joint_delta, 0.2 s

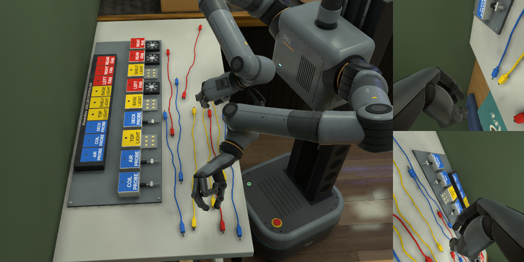R joints 118 38 -91 106 -96 106 -88, 424 -25 156, -9 -46 -88, 96 -27 4, 16, tips 18 30 123, 25 62 124, 6 63 124, -13 40 66. L joints 104 75 -104 119 -146 80 -129, 592 285 122, 29 74 -60, -96 22 -19, 16, tips 18 -30 123, 25 -62 124, 6 -63 124, -13 -40 66. Torso joints 561. Base. Camera 885 783 1040, -30 -60 -74, -89 45 0

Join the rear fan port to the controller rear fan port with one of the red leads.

R532481437507531502525492t500510497i500496499m500495498r500500500 L492497496508492504514492t500490497i500504499m500505498r500501499 B500500500
